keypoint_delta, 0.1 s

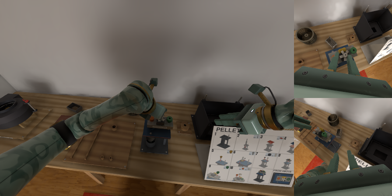R 283 350 261, -40 76 51, 79 0 62, 27. L 45 377 321, 35 82 44, 78 0 -62, 27. Base. Camera 699, 0 67 74, 100 0 0

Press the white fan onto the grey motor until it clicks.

R499500500501500500501500500 L461480507499500500499500500 B500500500
